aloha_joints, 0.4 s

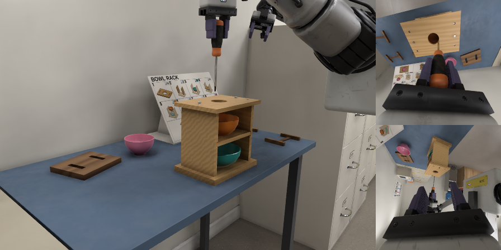R joints 98 65 -71 101 -45 90 110, 452 -285 436, -11 67 -74, -90 -38 -21, 50. L joints 134 38 -108 118 125 -85 46, 394 139 416, 0 0 -100, 45 89 0, 29. Torso joints 332. Base. Camera -71 915 368, 57 -79 -24, -81 -59 1
[2.337, 0.664, -1.881, 2.054, 2.179, -1.482, 0.801, 0.31, 1.703, 1.134, -1.240, 1.771, -0.790, 1.571, 1.916, 0.53, 0.332, 0.000, 0.000, 0.000]

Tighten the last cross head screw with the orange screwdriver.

[2.471, 0.694, -2.050, 2.059, 2.228, -1.427, 1.506, 0.00, 1.703, 1.133, -1.240, 1.771, -0.791, 1.572, 1.916, 0.53, 0.332, 0.000, 0.000, 0.000]
